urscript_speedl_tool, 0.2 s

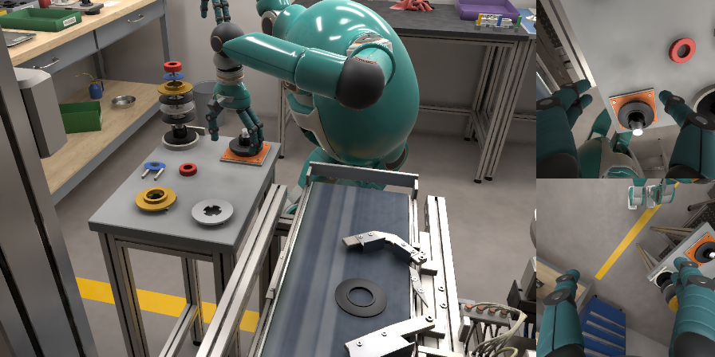R -156 325 1378, 0 100 0, 47 0 -88, 126, tips 0 -75 146, 12 74 147, -12 74 147. L -78 508 972, 2 100 1, -86 1 51, 95, tips 0 56 146, 12 -56 147, -12 -56 147. Base. Camera 597, 0 53 85, 100 0 0

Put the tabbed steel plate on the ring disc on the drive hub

speedl(in_tool([0.000, 0.000, 0.000, 0.00, 0.00, 0.00]), a=5) # right
rq_move(0) # right
set_thumb([0.000, 0.000, 0.000]) # right
set_index([0.000, 0.000, 0.000]) # right
set_middle([0.000, 0.000, 0.000]) # right
speedl(in_tool([0.205, -0.065, 0.035, 0.01, 0.00, -0.14]), a=5) # left
rq_move(61) # left
set_thumb([0.000, 0.000, 0.000]) # left
set_index([0.000, 0.000, 0.000]) # left
set_middle([0.000, 0.000, 0.000]) # left
set_base([0.000, 0.000, 0.00])
